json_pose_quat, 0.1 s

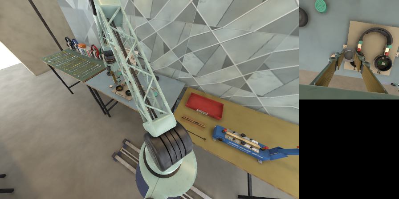R 791 -430 90, 3 -1 -100, -100 0 -3, 46. Base. Camera 20 143 792, 34 -57 -75, -86 -52 0
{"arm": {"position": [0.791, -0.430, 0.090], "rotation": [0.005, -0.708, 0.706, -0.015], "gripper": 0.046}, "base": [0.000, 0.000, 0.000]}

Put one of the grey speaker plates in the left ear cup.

{"arm": {"position": [0.757, -0.409, 0.087], "rotation": [0.002, -0.708, 0.706, -0.001], "gripper": 0.042}}
